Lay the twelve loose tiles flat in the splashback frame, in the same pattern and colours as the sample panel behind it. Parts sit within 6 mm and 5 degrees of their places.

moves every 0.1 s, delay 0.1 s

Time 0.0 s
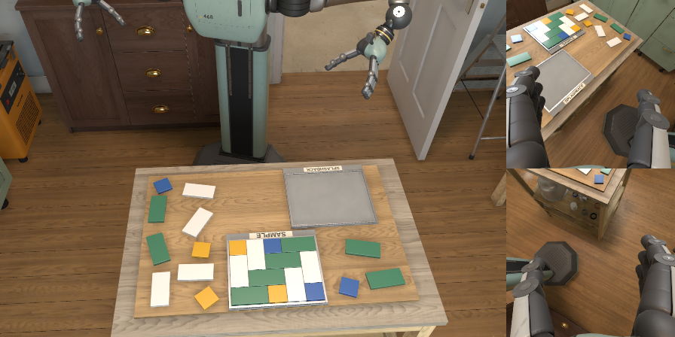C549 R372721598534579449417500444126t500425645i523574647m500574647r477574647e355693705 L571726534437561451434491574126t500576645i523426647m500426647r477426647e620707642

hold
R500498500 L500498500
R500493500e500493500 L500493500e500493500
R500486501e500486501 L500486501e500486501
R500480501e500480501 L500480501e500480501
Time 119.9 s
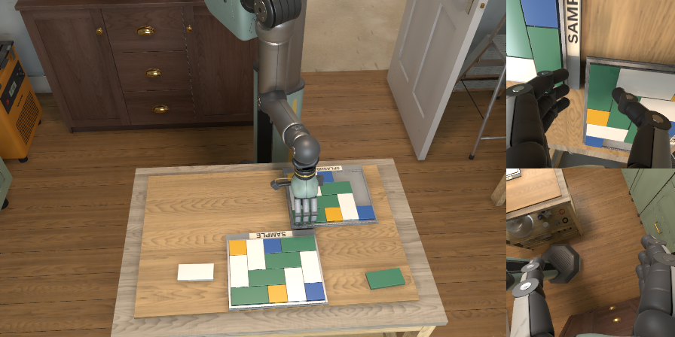C549 R383685643490579440402500518126t500425645i523574647m500574647r477574647e445656731 L534787455503598483495517598058t500539644i523463646m500463646r477463646e516758548

L450499462486502503500
L448501462490502504500
L447501463494501505500
L446501465498501505500
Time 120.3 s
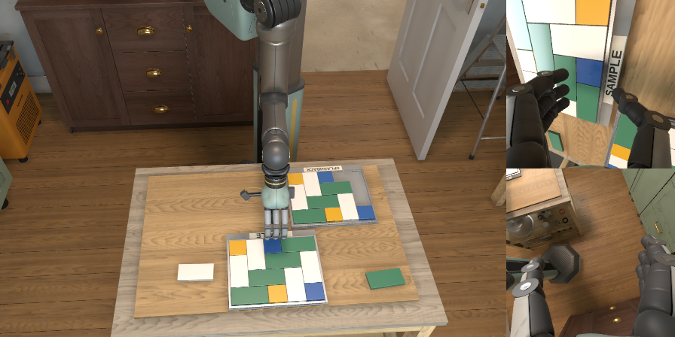C549 R383685643490579440402501518126t500425645i523574647m500574647r477574647e445656731 L511787439499594465496535594058t500539644i523463646m500463646r477463646e517758547

L445500468499502505500
L443500469500502505500
L442502472503502504500
L442505474506502502500
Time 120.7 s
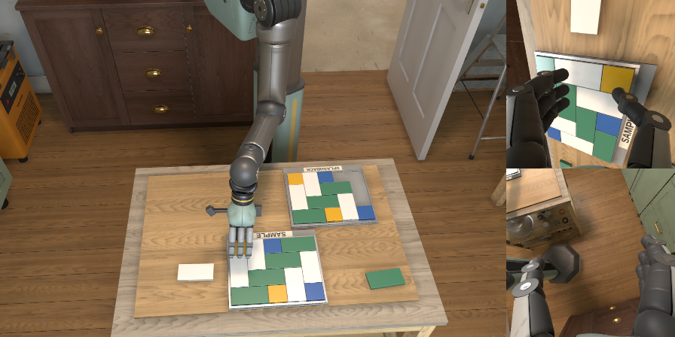C549 R383685643490579440402501518126t500425645i523574647m500574647r477574647e445656731 L485787425492593465496535594058t500539644i523463646m500463646r477463646e514756531

L447510478513501499500
L453513481519501496500
L465512485519501494500
L477511491515500495500
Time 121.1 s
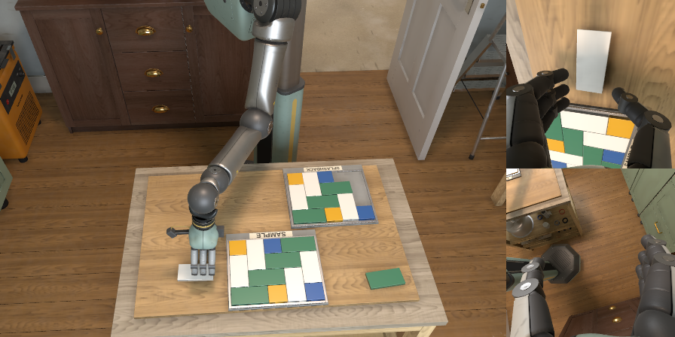C549 R383685643490579440402501518126t500425645i523574647m500574647r477574647e446656731 L462792416495599486499514599058t500539644i523463646m500463646r477463646e502748509

L488509496509500497500
L496505500
L500502501500500500500
hold
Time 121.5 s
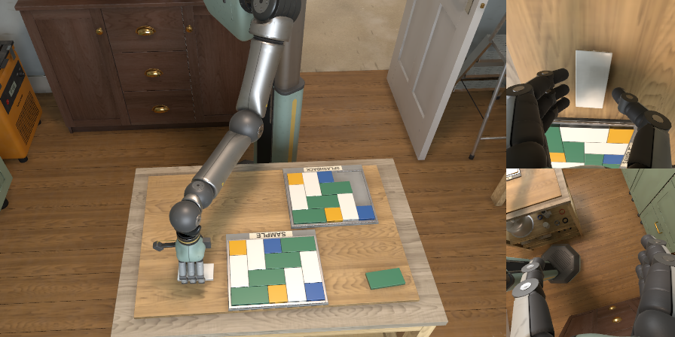C549 R383685643490579440402501518126t500425645i523574647m500574647r477574647e446656731 L457795415500600498499502600058t500539644i523463646m500463646r477463646e495740498

hold
hold
L500506500
L500512501
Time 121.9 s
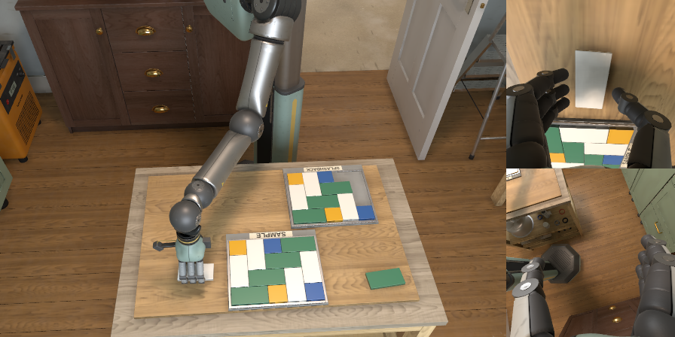C549 R383685643490579440402501518126t500425645i523574647m500574647r477574647e446656731 L457796415500600498499502600058t500539644i523463646m500463646r477463646e495740498

L501512501
L502509501t500499500i500501500m500501500r500502500
L501505501t500498500r500501500
L501502501t500494500i500503500m500503500r500503500
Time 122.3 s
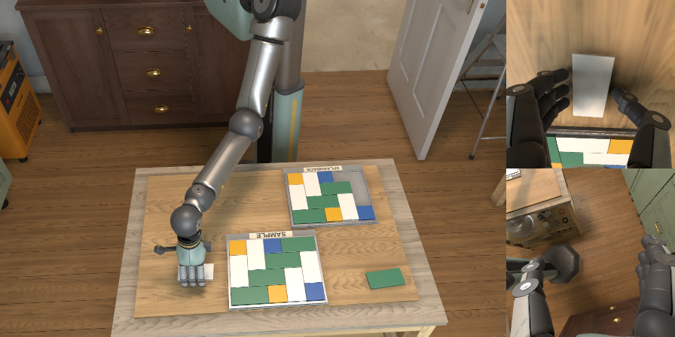C549 R383685643490579440402501518126t500425645i523574647m500574647r477574647e446656731 L457801415500600498499502600058t500539644i523463646m500463646r477463646e495740498

L501501500t500497500
L501502500t500495500i500505500m500505500r500505500
L501502499500500500500r500505500
Li500505500m500504500r500505500
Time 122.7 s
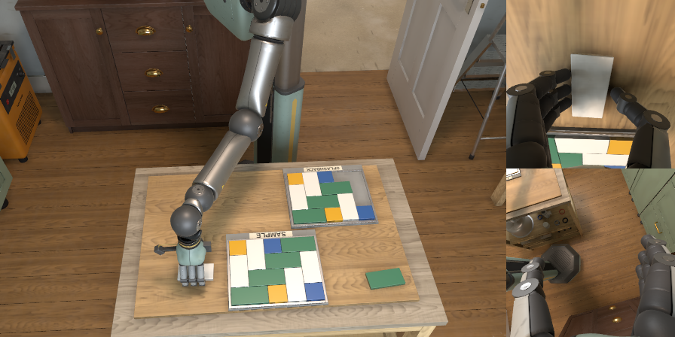C549 R383685643490579440402501518126t500425645i523574647m500574647r477574647e446656731 L457801415500600498499502600053t500537644i523466646m500466646r477467646e495740498

Lt500496500i500504500m500504500r500505500
Lt500496500i500504500m500504500
Lt500495500
Lt500497500i500501500m500500501r500501500
L501501501t500493500i500502500m500502500r500503500
L501497500t500488498i500504499m500505499r500505499
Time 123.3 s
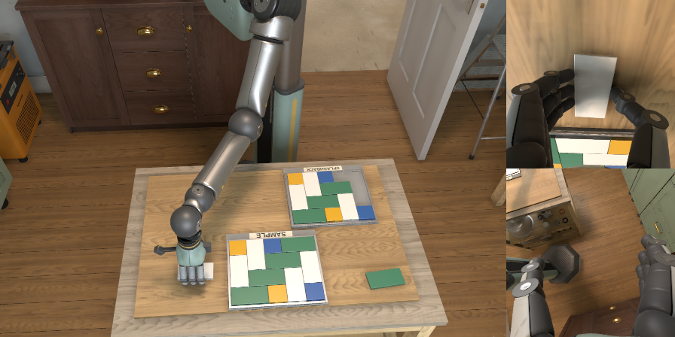C549 R383685643490579440402501518126t500425645i523574647m500574647r477574647e446656731 L457801415500600498499502600047t500536645i523470646m500470647r477470647e495740498

L502491500t500488498i500505499r500506499
L504484500499499500500t500488498i500507499m500507499r500508499
L508481501497498501500
L520479502491495504500i500507499
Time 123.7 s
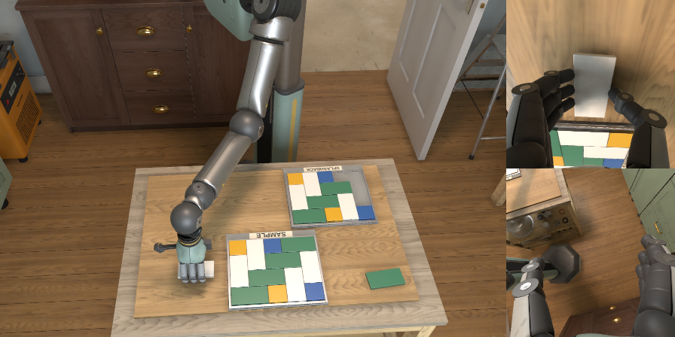C549 R383685642490579440402501518126t500425645i523574647m500574647r477574647e446656731 L458797415500600497498503600045t500534645i523471646m500471647r477471647e495740498

L535479503485490507500
L551482506483485508500t500487497r500507498
L561485508483483507500
L565490510486481505500
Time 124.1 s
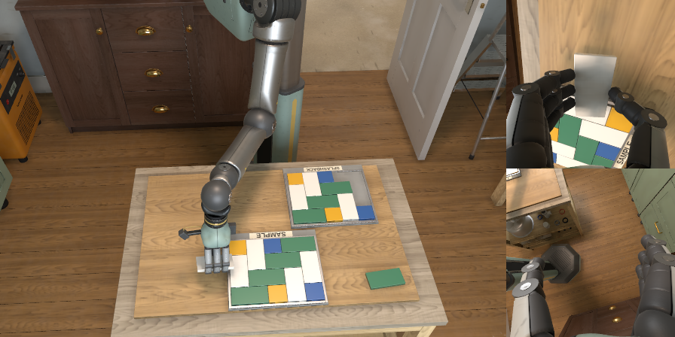C549 R383685643490579440402501518126t500425645i523574647m500574647r477574647e446656731 L475788416492597475480523595045t500534645i523471646m500471647r477472647e505750512

L566494512491481503500
L565497514497481502500
L563499517500481501500
L563500520501480501500
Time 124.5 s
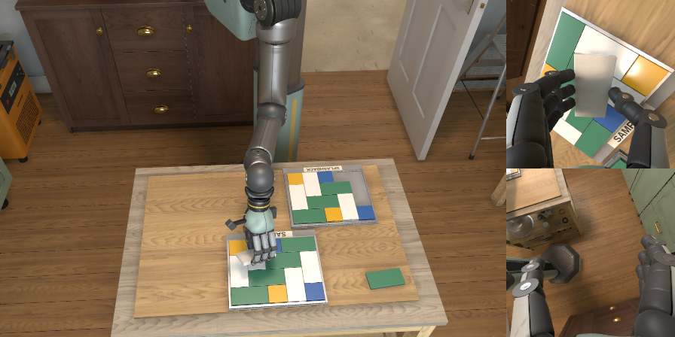C549 R383685643490579440402501518126t500425645i523574647m500574647r477574647e445656731 L504786421497593463452531582045t500534645i523471646m500471647r477472647e515756527

L562500523501480501500
L561499527501481501500
L560499530501481501500
L557499532500481501500
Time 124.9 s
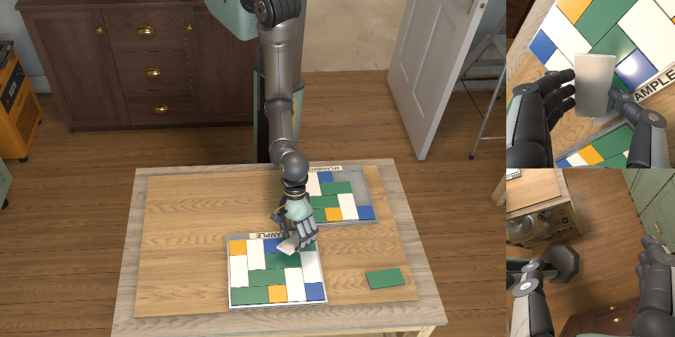C549 R383685643490579440402501518126t500425645i523574647m500574647r477574647e445656731 L532786432506593464430529565045t500534645i523471646m500471647r477472647e521757536

L555500534500481501500
L554500536501481501500
L553500539501480500500
L551500542501480500500e501499521
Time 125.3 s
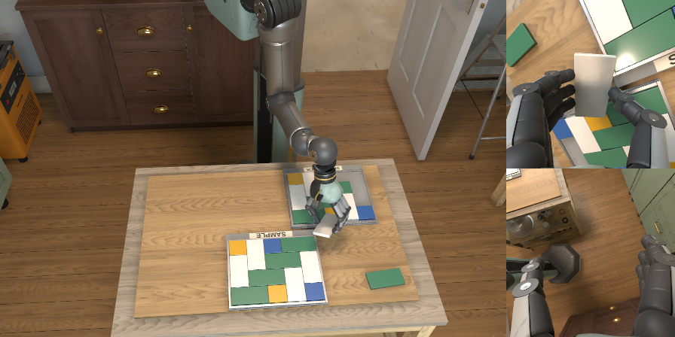C549 R383685643490579440402501518126t500425645i523574647m500574647r477574647e445656731 L556786447514594468413527541045t500534645i523471646m500471647r477472647e523757546

L548500543501481501500e497499518
L546501546503481502500
L544503547505481504500
L538508543509483507500
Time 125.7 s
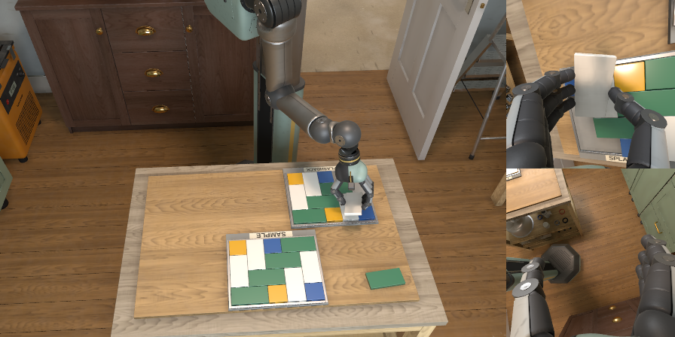C549 R383685643490579440402501518126t500425645i523574647m500574647r477574647e445656731 L577786467520595476404524515045t500534645i523471646m500471647r477472647e523757553

L532513538512485510500
L524514528512489512500
L517513520511492512500
L509509511508495508500
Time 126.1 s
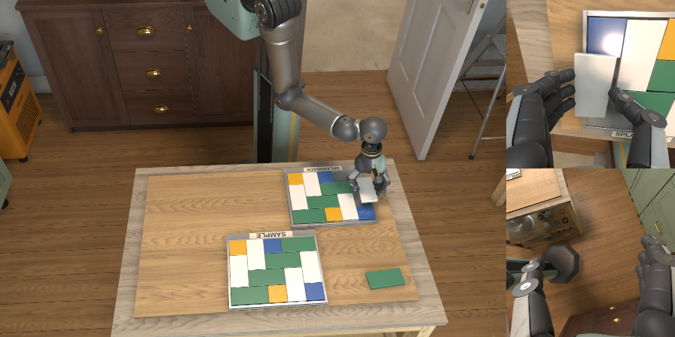C549 R384685643490579440402500518126t500425645i523574647m500574647r477574647e445656731 L590792483507600494400507497045t500534645i523471646m500471647r477472647e529756551

L504506505504498504500
L501503502
hold
hold
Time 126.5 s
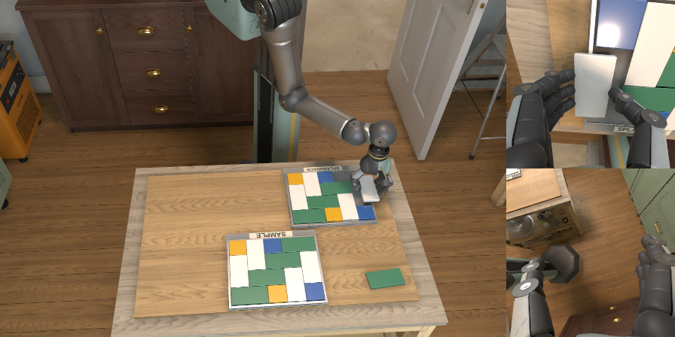C549 R384685643490579440402500518126t500425645i523574647m500574647r477574647e445656731 L592795485502600500400502495045t500534645i523471646m500471647r477472647e533756548

hold
L501504498
L501508497500501500500
L501507497
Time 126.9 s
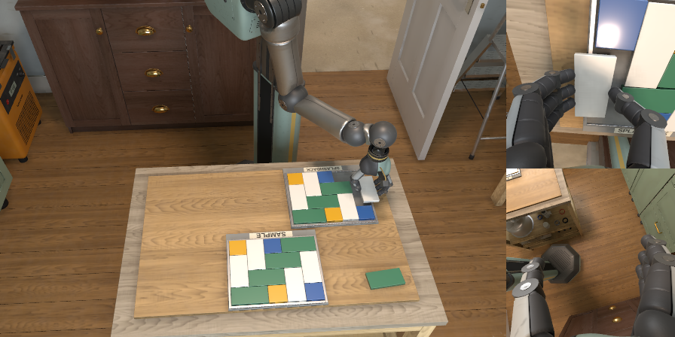C549 R384685643490579440402500518126t500425645i523574647m500574647r477574647e445656731 L592796485502600500400502495045t500534645i523471646m500471647r477472647e533756548

L501505498
L500503498
L500501497
L500501497
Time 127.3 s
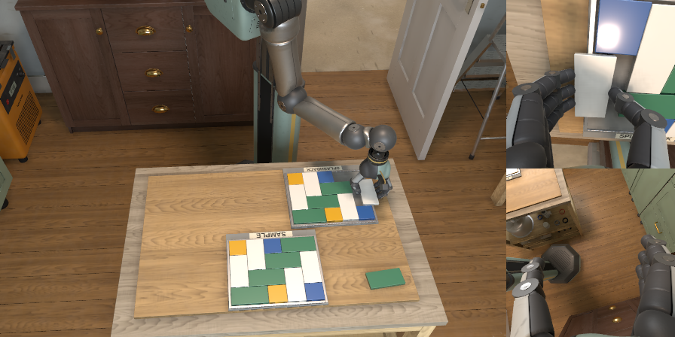C549 R384685643490579440402500518126t500425645i523574647m500574647r477574647e445656731 L592798484502600500400502496045t500534645i523471646m500471647r477472647e532756547

Lt500490498i500505499m500505499r500505499
Lt500497500i500502500m500502500r500502500
L501500500t500501500i500499500m500499500r500499500
hold
Li500499500m500499500r500499500
Lt500501500i500499500m500499500r500499500
Lt500503500i500497500m500497500r500497500
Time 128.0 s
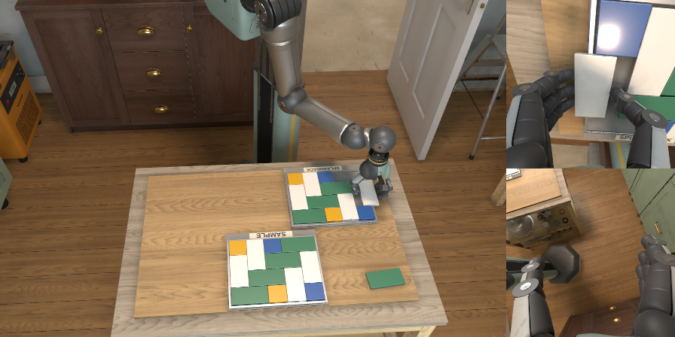C549 R384685643490579440402500518126t500425645i523574647m500574647r477574647e445656731 L592798483502600500400502496048t500536645i523470647m500470647r477470647e532756547

Lt500505500i500494500m500494500r500494500
Lt500504500m500494500r500494500
Lt500501500
L500500500500500501500t500499500
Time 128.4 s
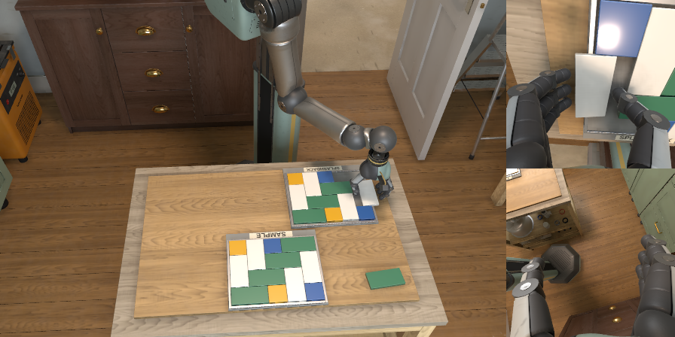C549 R384685643490579440402500518126t500425645i523574647m500574647r477574647e445656731 L592798483502600500400502496057t500540645i523465647m500465647r477465647e532756547

L501498500500500505500
L501496500500500509500
L499497499499500509500
L497499499499500506500
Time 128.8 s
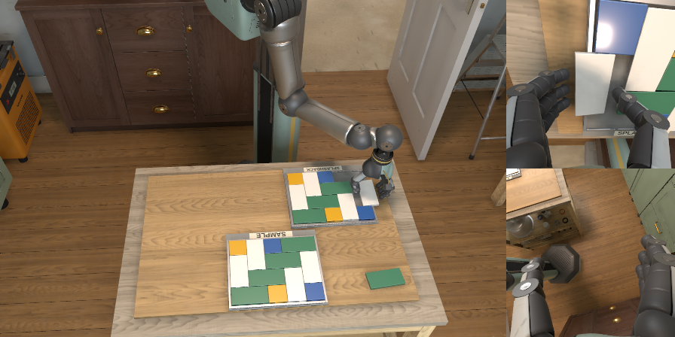C549 R384685643490579440402500518126t500425645i523574647m500574647r477574647e445656731 L592797483493600500400493495057t500539645i523464647m500464647r477464647e533756543

L494499499
L491499499
L487499499
L485500499
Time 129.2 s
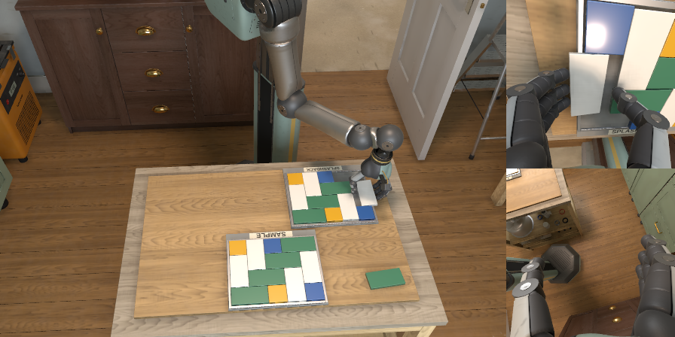C549 R384685643490579440402500518126t500425645i523574647m500574647r477574647e445656731 L589797483490599499401490496057t500539645i523464647m500463647r477463647e532756542

L488500499
L493500499
hold
hold
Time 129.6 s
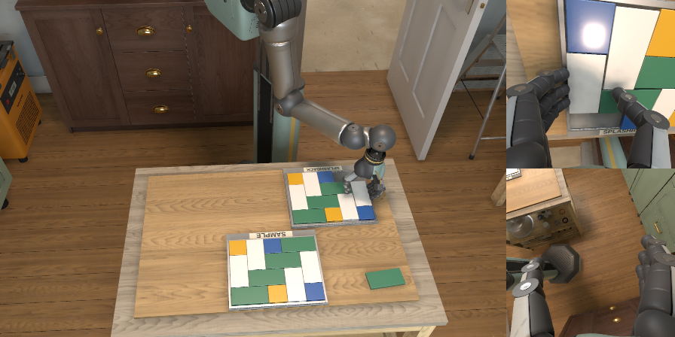C549 R383685643490579440402500518126t500425645i523574647m500574647r477574647e445656731 L584797483490599499401490496058t500539645i523463647m500463647r477463647e529757544

hold
L500498500501500498500
L501495500501500495500t500501500i500498500m500498500r500498500
L501489499499500493500t500505500i500495500m500495500r500495500
L500483495496500492500t500508500i500491500m500491500r500491500
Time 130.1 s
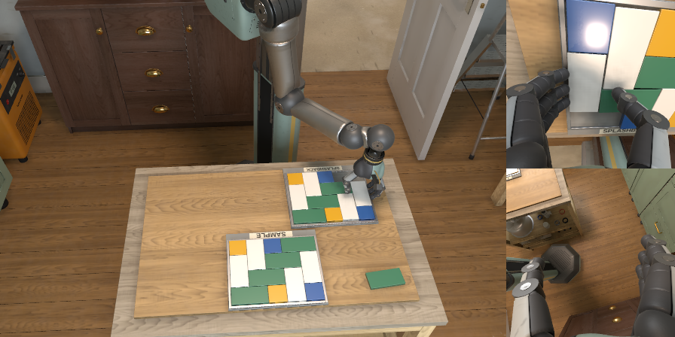C549 R384685643490579440402500518126t500425645i523574647m500574647r477574647e445656731 L584796483493600500400493495058t500539645i523463647m500463647r477463647e530756546

L501481483493499489500t500511500i500489500m500489500r500489500
L503482471490499487500t500512500i500488500m500489500r500488500
L504488457487498487500t500513500i500488500m500489500r500489500
L505495447487498488500t500513500i500488500m500489500r500489500
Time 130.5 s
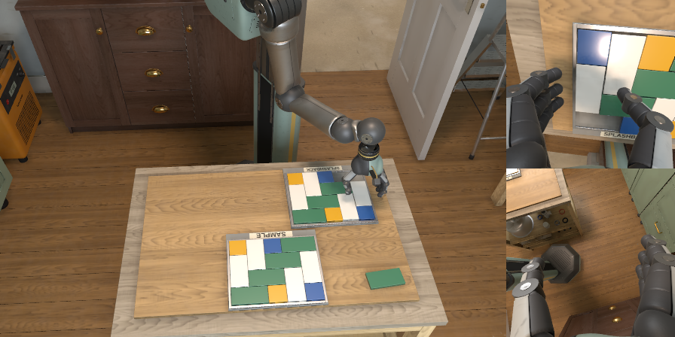C549 R384685643490579440402500518126t500425645i523574647m500574647r477574647e445656731 L585788476509599490401509494079t500549645i523452647m500452647r477452647e531756549

L505499443489498492500t500513500i500489500m500488500r500489500
L506500442490498496500
L507501442493498499500
L507501441496498501500
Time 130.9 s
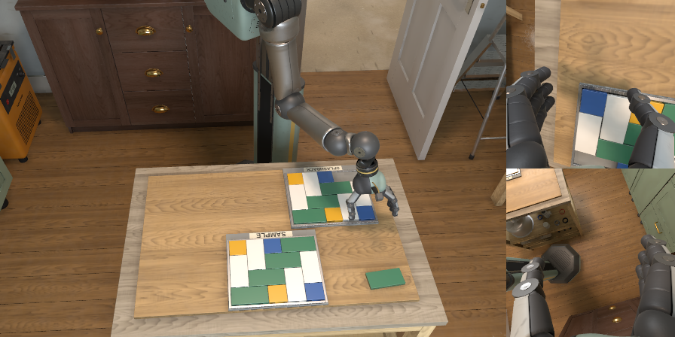C549 R383685643490579440402501518126t500425645i523574647m500574647r477574647e445656731 L587787451522594474403519488106t500562646i523439647m500438647r477439647e530756538

L507504441499498503500
L507508444503499505500
L506510453509499508500
L506510461514498510500e527466447
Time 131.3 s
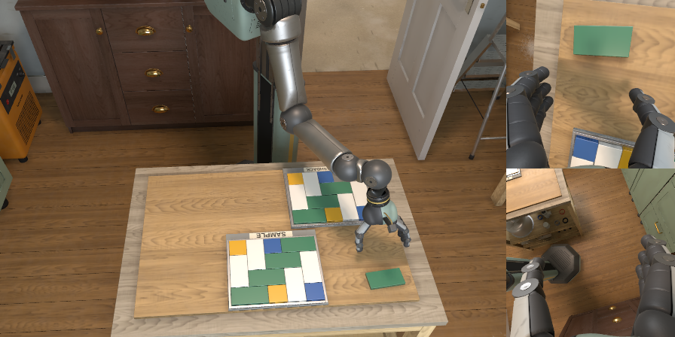C549 R383685643490579440402501518126t500425645i523574647m500574647r477574647e445656731 L590789426519595474402515486109t500565645i523438647m500437647r477438647e534750514

L505509469515499510500e525461450
L504510475513499509500e521457452
L502510482510499506500e516460462
L500508491506500504500
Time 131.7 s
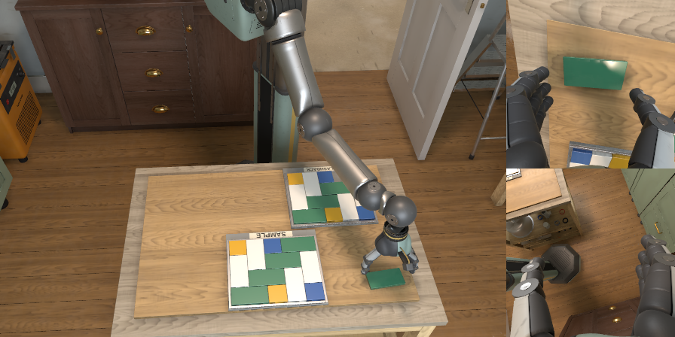C549 R384685642490579440402500518126t500425645i523574647m500574647r477574647e445656731 L592794411505600495401504486110t500565645i523438647m500437647r477438647e544733491

L500505497
hold
hold
hold
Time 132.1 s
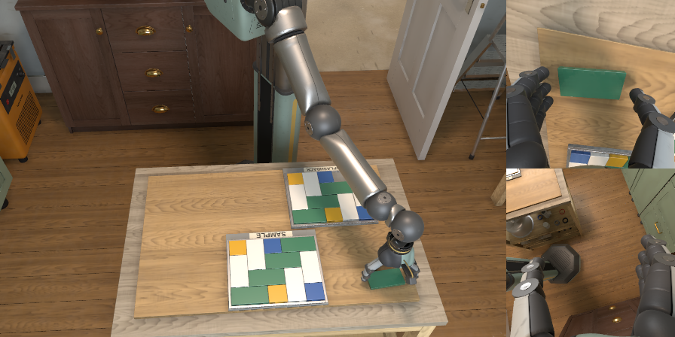C549 R384685642490579440402500518126t500425645i523574647m500574647r477574647e445656731 L592797408502600501401502486110t500565645i523438647m500437647r477438647e547725485

hold
L500500501
hold
hold
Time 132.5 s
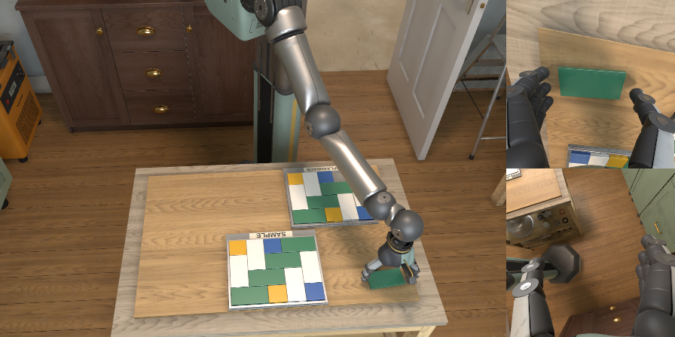C549 R384685642490579440402500518126t500425645i523574647m500574647r477574647e445656731 L592797408502600500401502486110t500565645i523438647m500437647r477438647e547725485

hold
L500506502
L500512502500499500500
L499512502
L500508501t500498500i500501500
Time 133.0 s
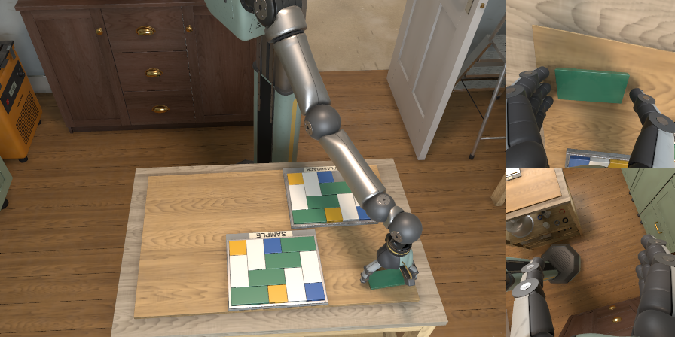C549 R384685642490579440402500518126t500425645i523574647m500574647r477574647e445656731 L592800408502600501401502485110t500565645i523438647m500437647r477438647e547724484

L500505501i500499500m500499500r500499500
Lt500495501i500501500m500501500r500501500
L500503501t500490501i500503500m500503500r500503500
Lt500485502i500506501m500506501r500506501
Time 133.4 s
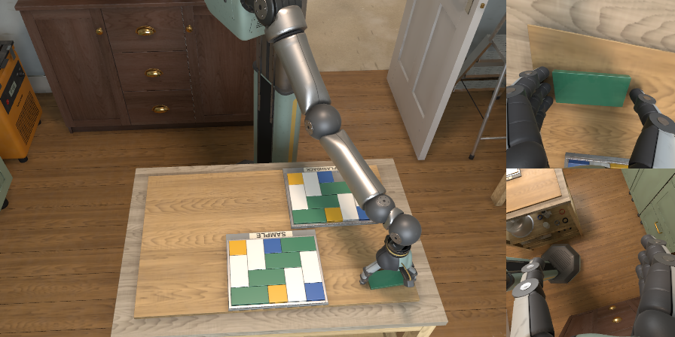C549 R383685643490579440402500518126t500425645i523574647m500574647r477574647e445656731 L591802408501600500401501485110t500565645i523438647m500437647r477438647e547724484

Li500506501m500506501
Lt500486502i500505501r500505501
Lt500488501m500503500
Li500503500m500503500r500504500
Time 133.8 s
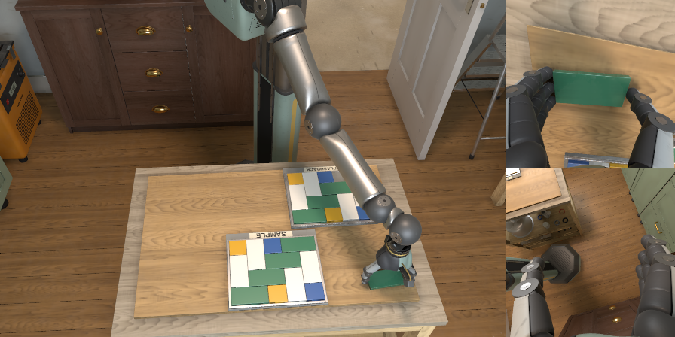C549 R383685643490579440402501518126t500425645i523574647m500574647r477574647e446656731 L591801408501600500401501485099t500559646i523443648m500442648r477442648e547723484

Lt500489501i500504500m500504500r500504500
Lt500489500i500505500r500505500
Lt500488500i500506500m500505500r500505500
Lt500487500r500506500e501504503
Li500506500m500505500
Le504504506
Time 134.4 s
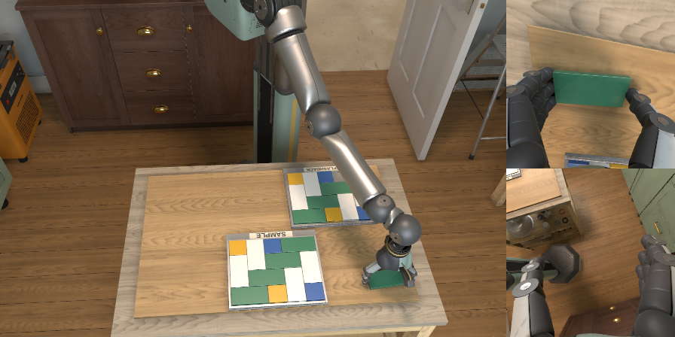C549 R383685643490579440402500518126t500425645i523574647m500574647r477574647e445656731 L591802408501600500401501485097t500558645i523444647m500443647r477443647e547724484

hold
L501500502
L501494502t500485501i500507501m500506501r500506501e502505505
L500487502e501507508
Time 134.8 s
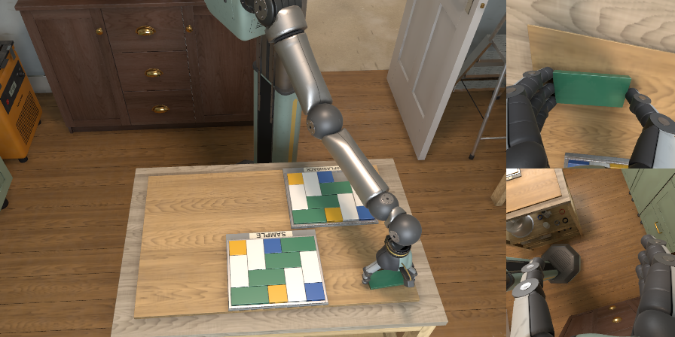C549 R384685643490579440402500518126t500425645i523574647m500574647r477574647e445656731 L591802408501600500401501485096t500558645i523444647m500444647r477444647e549725486

L500481504499500499500
L499481511496500497500
L499483520492501495500
L498485527489501494500
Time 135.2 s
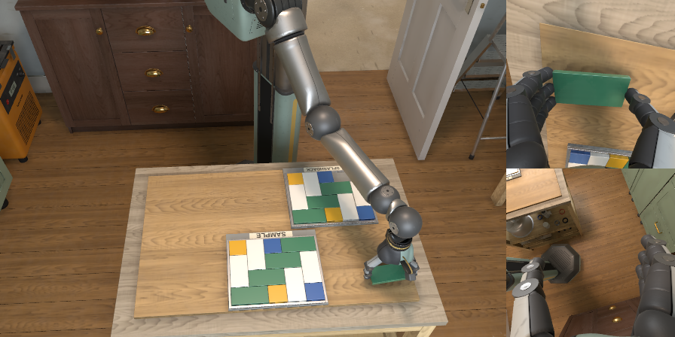C549 R384685642489579440402500518126t500425645i523574647m500574647r477574647e445656731 L592795410504600498401503485096t500557645i523443647m500443647r477443647e547731491

L497486534488501492500
L497487544488501491500
L496489552488501491500
L495491557492501492500
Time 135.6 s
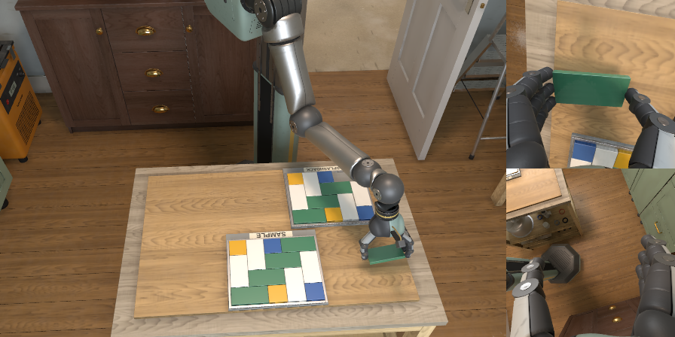C549 R384685642489579440402500518126t500425645i523574647m500574647r477574647e445656731 L591789425515597480402512485096t500557645i523443647m500443647r477443647e538749514

L495495562496501494500
L496497563500502496500
L495499563503502498500
L494500561504501498500
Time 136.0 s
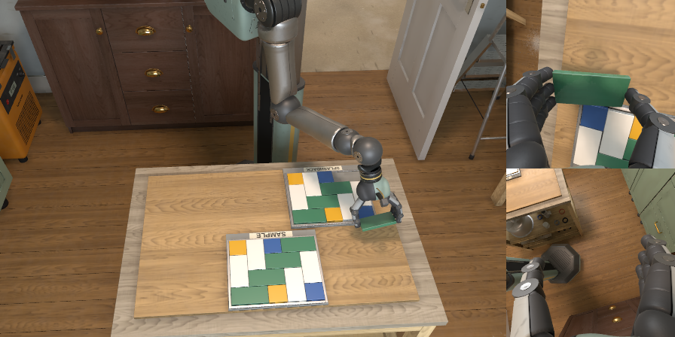C549 R384685643490579440402500518126t500425645i523574647m500574647r477574647e445656731 L589787452523593472403520486096t500557645i523443647m500443647r477443647e525757538

L494501561505501499500
L494502562507501501500e467498521
L494503558509501503500e471497511
L495508553511501507500e481498503
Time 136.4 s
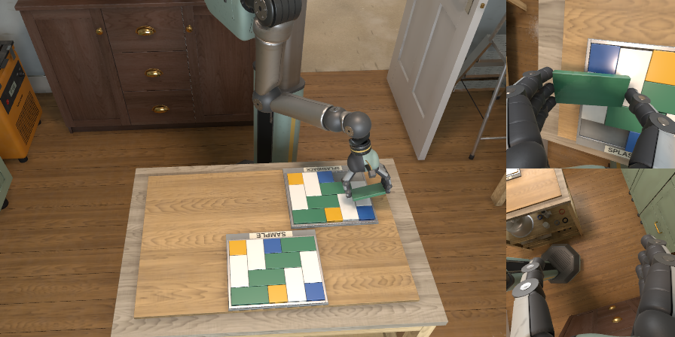C549 R383685643490579440402500518126t500425645i523574647m500574647r477574647e445656731 L586787479524595478403522490096t500557645i523443647m500443647r477443647e510757551

L496513544512501511500
L498515533512501513500
L500514522510500513500
L501510511506500509500
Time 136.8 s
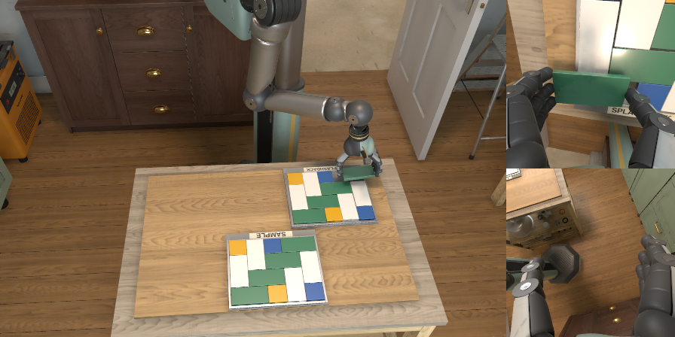C549 R383685643490579440402501518126t500425645i523574647m500574647r477574647e445656731 L584792500511599494401510494096t500557645i523443647m500443647r477443647e505757550

L500506505503500505500
L500503501
hold
hold
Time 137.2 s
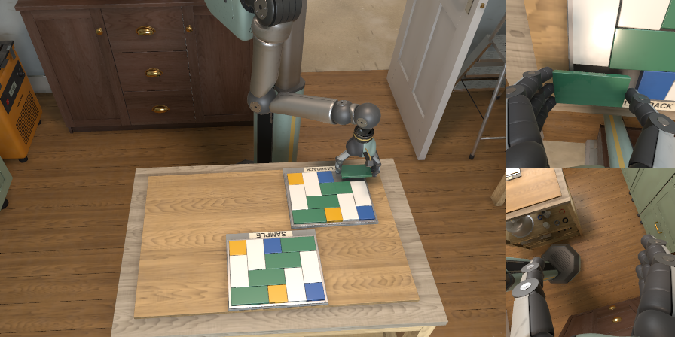C549 R384685643490579440402500518126t500425645i523574647m500574647r477574647e445656731 L584795504502600500400502494096t500557645i523443647m500443647r477443647e508757548

hold
hold
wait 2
L501500498
hold
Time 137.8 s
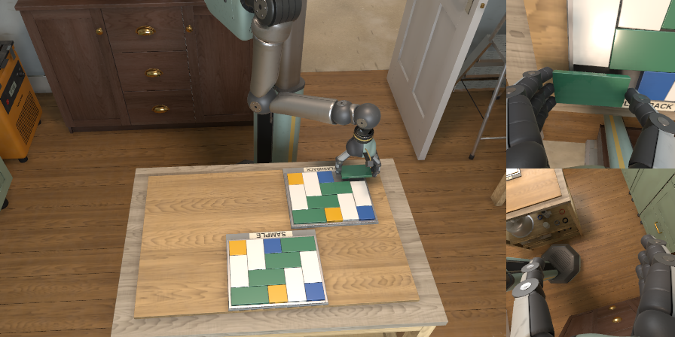C549 R383685643490579440402500518126t500425645i523574647m500574647r477574647e445656731 L584795504502600500400502494096t500557645i523443647m500443647r477443647e508757548

hold
L500500500
L499504500
L498507500
L499507500
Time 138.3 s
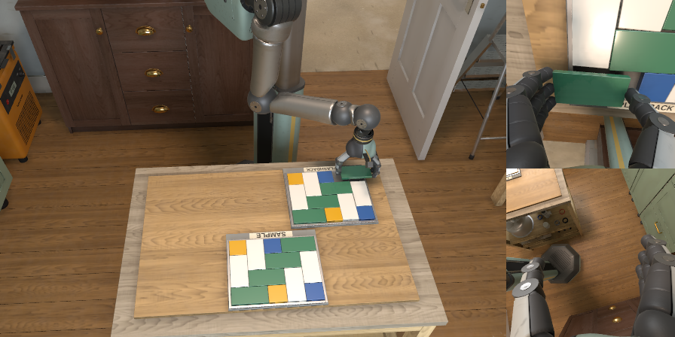C549 R383685643490579440402500518126t500425645i523574647m500574647r477574647e445656731 L584796503502600500400502494096t500557645i523443647m500443647r477443647e508757548

L500505499
L501503496
L501502495
L501501496
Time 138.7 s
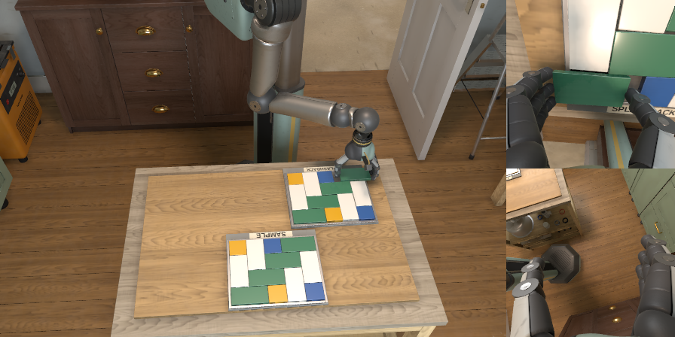C549 R383685643490579440402501518126t500425645i523574647m500574647r477574647e445656731 L584798503502600500400502494096t500557645i523443647m500443647r477443647e507757549

Lt500490500i500506500m500505500r500506500
Lt500497500i500502500m500502500r500502500
Lt500501500i500499500m500499500r500499500
hold
Li500499500m500499500r500499500
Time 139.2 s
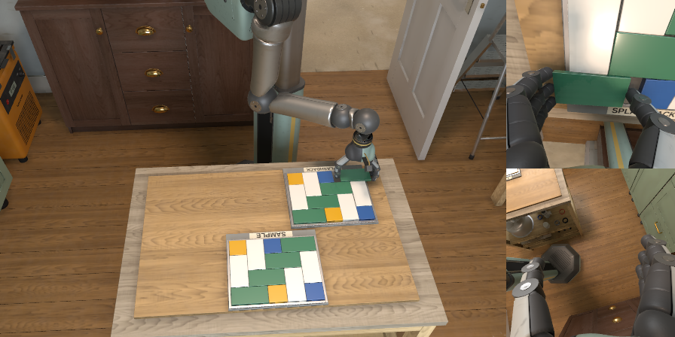C549 R383685643490579440402500518126t500425645i523574647m500574647r477574647e445656731 L584798502502600500400502494098t500559645i523443647m500443647r477443647e508757549

L500501500t500501500i500498500m500498500r500498500
L500501500t500504500i500496500m500496500r500496500
Li500497500m500497500r500497500
Lt500504500i500498500
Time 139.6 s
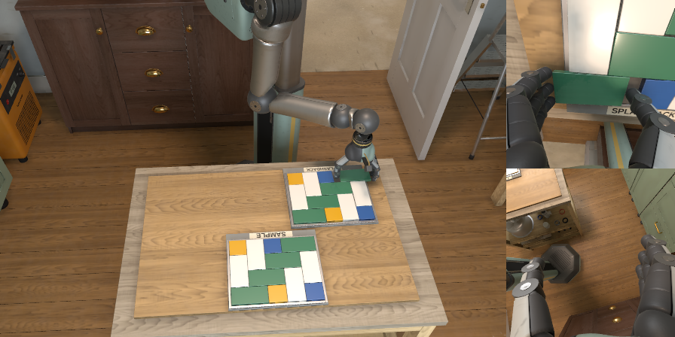C549 R383685643490579440402500518126t500425645i523574647m500574647r477574647e445656731 L583798502502600500400502494101t500560645i523441647m500440647r477440647e508757549

hold
Li500499500
L502498500500500503500
L502497499500500506500
L499497499500500506500m500499500
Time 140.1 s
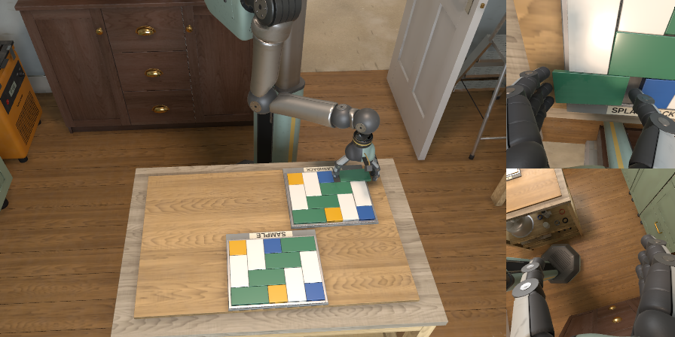C549 R383685643490579440402501518126t500425645i523574647m500574647r477574647e445656731 L584798502500600500400500494106t500563645i523439647m500439647r477439647e508757547

L497498499500500504500
L494499499500500502500
L491500499
L489500499
